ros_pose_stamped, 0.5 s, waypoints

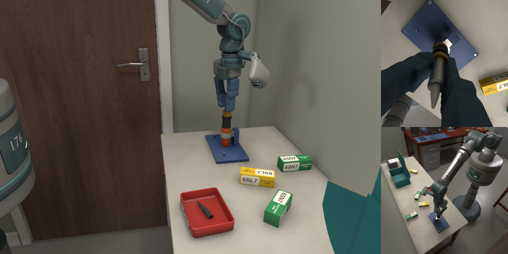R 752 124 160, 0 0 -100, 40 -92 0, 16. Camera 422 -656 478, 22 88 -42, 97 -25 -1
pose: {position: {x: 0.7522, y: 0.1244, z: 0.1596}, orientation: {x: -0.979, y: -0.204, z: -0.001, w: 0.002}}
gripper: {position: 0.0162}

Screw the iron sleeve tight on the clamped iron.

pose: {position: {x: 0.7596, y: 0.1284, z: 0.1594}, orientation: {x: -0.821, y: -0.571, z: 0.002, w: 0.000}}
gripper: {position: 0.0312}
